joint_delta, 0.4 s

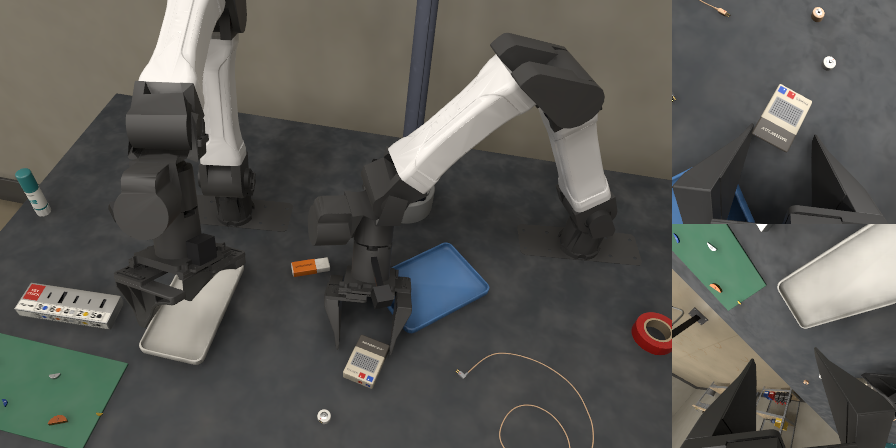R joints 3 -18 122 49 86 -60, 343 -310 122, 44 9 -89, -82 44 -36, 75. L joints 71 27 109 34 120 -111, 305 -46 14, 53 1 -85, 1 -100 0, 75. Camera 736 -37 757, -66 -8 -75, -12 99 0

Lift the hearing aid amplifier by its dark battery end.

L503503497499502502500
